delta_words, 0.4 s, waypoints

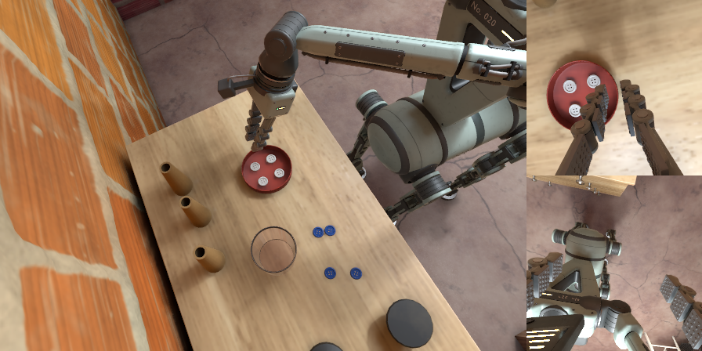R 144 297 592, 0 100 0, -40 0 92, 116. L -77 578 338, -31 94 -15, -44 0 90, 18. Camera 641, -9 91 40, 99 10 0

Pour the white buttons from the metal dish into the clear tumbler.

R right 0 L left 1 down 23
